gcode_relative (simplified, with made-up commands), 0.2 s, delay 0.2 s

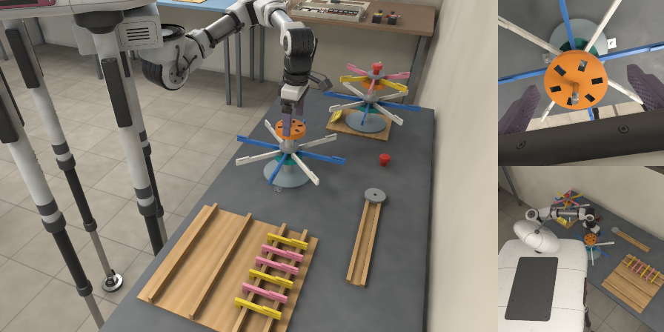R 559 -206 998, 0 0 -100, -61 -79 0, 110. Base. Camera 206 -1047 1538, 20 77 -61, 97 -26 -1

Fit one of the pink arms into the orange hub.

G91 G1 X-23.7 Y-38.8 Z-2.9 A0.0 B0.0 C0.0 S69.8
